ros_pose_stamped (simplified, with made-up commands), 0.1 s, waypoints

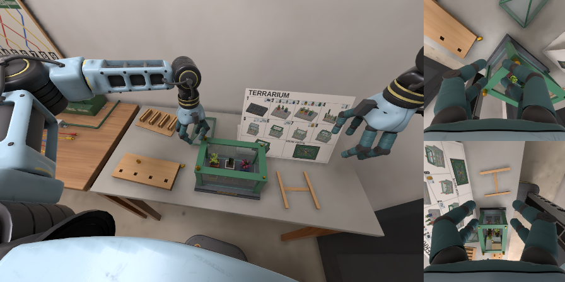R 441 -260 321, 0 0 -100, -99 -11 0, 60, tips 19 -38 131, 19 38 131, -19 38 131, -19 -38 131. L 440 171 210, -10 -2 -99, 66 -75 -5, 25, tips 19 20 131, 19 -20 131, -19 -19 131, -19 20 131. Base. Head 15 53. Camera 126 19 636, 58 15 -80, 26 -97 0
right_pose: {position: {x: 0.4411, y: -0.2602, z: 0.3209}, orientation: {x: 0.745, y: -0.667, z: -0.001, w: 0.001}}
right_gripper: {position: 0.0595}
right_thumb: {thumb_x: 0.0186, thumb_y: -0.0381, thumb_z: 0.1310}
right_index: {index_x: 0.0186, index_y: 0.0376, index_z: 0.1313}
right_middle: {middle_x: -0.0186, middle_y: 0.0378, middle_z: 0.1310}
right_ring: {ring_x: -0.0186, ring_y: -0.0375, ring_z: 0.1308}
left_pose: {position: {x: 0.4404, y: 0.1707, z: 0.2099}, orientation: {x: -0.935, y: -0.352, z: 0.050, w: 0.007}}
left_gripper: {position: 0.0246}
left_thumb: {thumb_x: 0.0186, thumb_y: 0.0204, thumb_z: 0.1314}
left_index: {index_x: 0.0186, index_y: -0.0204, index_z: 0.1313}
left_middle: {middle_x: -0.0186, middle_y: -0.0195, middle_z: 0.1309}
left_ring: {ring_x: -0.0186, ring_y: 0.0196, ring_z: 0.1310}
base: {forward: 0.0000, left: 0.0000, turn_left: 0.000}
head: {pan: 0.259, tilt: 0.925}

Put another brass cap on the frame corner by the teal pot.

right_pose: {position: {x: 0.4408, y: -0.2607, z: 0.3209}, orientation: {x: 0.748, y: -0.663, z: 0.002, w: 0.000}}
right_gripper: {position: 0.0598}
right_thumb: {thumb_x: 0.0186, thumb_y: -0.0383, thumb_z: 0.1310}
right_index: {index_x: 0.0186, index_y: 0.0379, index_z: 0.1313}
right_middle: {middle_x: -0.0186, middle_y: 0.0381, middle_z: 0.1310}
right_ring: {ring_x: -0.0186, ring_y: -0.0379, ring_z: 0.1308}
left_pose: {position: {x: 0.4258, y: 0.2038, z: 0.2035}, orientation: {x: -0.969, y: -0.230, z: 0.093, w: 0.011}}
left_gripper: {position: 0.0257}
left_thumb: {thumb_x: 0.0186, thumb_y: 0.0202, thumb_z: 0.1305}
left_index: {index_x: 0.0186, index_y: -0.0209, index_z: 0.1306}
left_middle: {middle_x: -0.0186, middle_y: -0.0183, middle_z: 0.1305}
left_ring: {ring_x: -0.0186, ring_y: 0.0198, ring_z: 0.1310}
base: {forward: -0.0002, left: 0.0000, turn_left: 0.000}
head: {pan: 0.250, tilt: 0.924}
